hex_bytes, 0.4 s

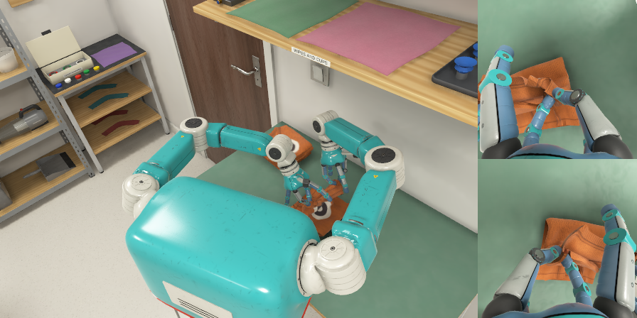R 203 983 888, 15 92 -37, -98 7 -21, 0, tips 0 -1 122, 76 0 122, 0 12 122, -75 0 122. L 90 980 802, 35 86 -36, -38 -22 -90, 0, tips 0 -1 121, 76 0 122, 0 -12 122, -83 0 119. Base. Camera 1895, -10 68 73, 99 14 0

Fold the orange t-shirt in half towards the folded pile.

6EE8AB7CE84D87280CFFF80080080080080080080080080080080080070277D7EC7858B67ECFFF800800800800800800800800800800800800800800800
